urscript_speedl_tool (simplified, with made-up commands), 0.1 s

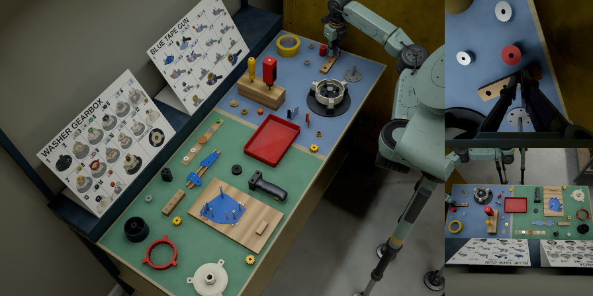R 352 1301 1443, 0 100 0, 86 0 51, 7. Base. Camera 1343, -8 80 59, 100 10 0

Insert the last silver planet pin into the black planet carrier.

speedl(in_tool([-0.010, -0.004, -0.090, 0.00, 0.00, 0.00]), a=5)
rq_move(255)
set_base([0.000, 0.000, 0.00])
